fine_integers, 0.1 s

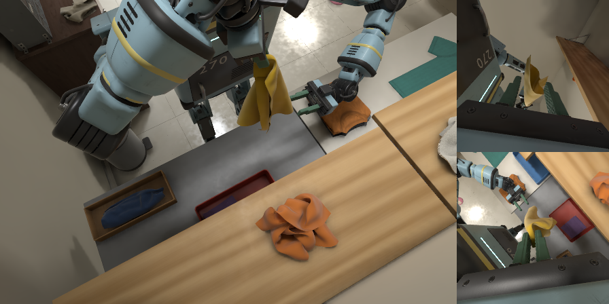R 311 -29 621, 4 33 -94, 87 -47 -12, 11. L 287 129 285, -1 -95 31, 100 -1 -1, 45. Base. Camera 610 -234 1045, -35 13 -93, 47 88 -6
31112,-2945,62102,-24669,-14433,-2996,1082,28703,12913,28452,9727,9754,-13588,4476,0,0,0

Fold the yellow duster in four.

31452,-2596,64236,-24382,-14324,-3607,825,28602,11156,29282,8949,8919,-13959,4476,10,1,0
